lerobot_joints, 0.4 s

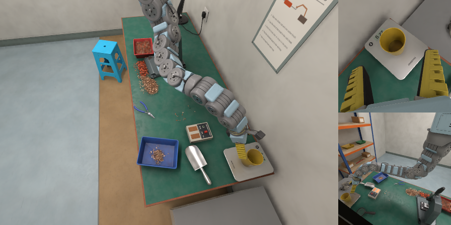R joints -66 11 30 16 -115 25 -25, 658 442 176, 23 54 -81, 92 -39 0, 92. Torso joints 302. Base. Camera 894 75 844, -52 3 -85, 1 100 3
{"j1.pos": -66.3, "j2.pos": 11.3, "j3.pos": 30.4, "j4.pos": 15.8, "j5.pos": -115.3, "j6.pos": 25.2, "j7.pos": -24.8, "grip.pos": 100, "t1.pos": 302.5, "forward.pos": 0.0, "left.pos": 0.0, "turn_left.pos": 0.0}

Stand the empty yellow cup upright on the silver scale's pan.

{"j1.pos": -64.6, "j2.pos": 11.5, "j3.pos": 29.2, "j4.pos": 16.1, "j5.pos": -117.1, "j6.pos": 25.5, "j7.pos": -24.7, "grip.pos": 100, "t1.pos": 305.2, "forward.pos": -0.1, "left.pos": 0.0, "turn_left.pos": 0.0}
